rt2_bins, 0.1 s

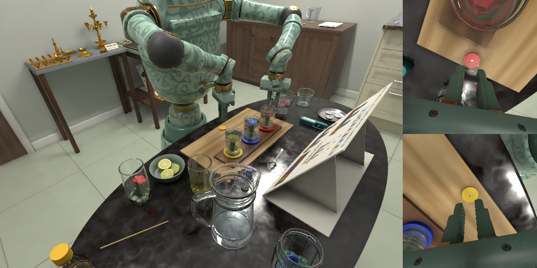R 351 -92 811, -1 0 -100, -90 43 1, 17. L 465 105 819, 1 0 -100, -97 -24 -1, 18. Base. Camera 863 -719 1300, -58 57 -58, 72 69 -5

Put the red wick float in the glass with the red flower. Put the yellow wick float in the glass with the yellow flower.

0 128 128 121 128 128 128 216 127 128 121 128 128 128 214 128 128 128
